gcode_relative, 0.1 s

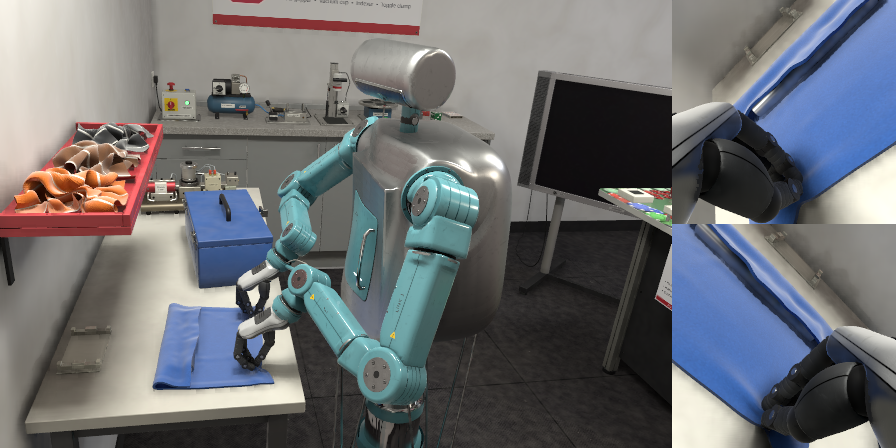R 350 -122 19, 2 0 -100, 100 -1 2, 0, tips 15 38 125, 22 49 125, 4 49 125. L 357 78 17, 1 0 -100, -100 1 -1, 0, tips 16 -44 121, 21 -51 123, 4 -55 124. Base. Camera 441 1133 768, -21 -91 -37, -98 20 6

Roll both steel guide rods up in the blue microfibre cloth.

T1 G91 G1 X1.8 Y-0.4 Z4.1 A0.0 B0.3 C-0.2 S0.3
T1 M100 (index) -0.1 -0.3 -1.1
T1 M100 (middle) 0.6 -1.1 0.1
T2 G91 G1 X2.0 Y0.2 Z4.9
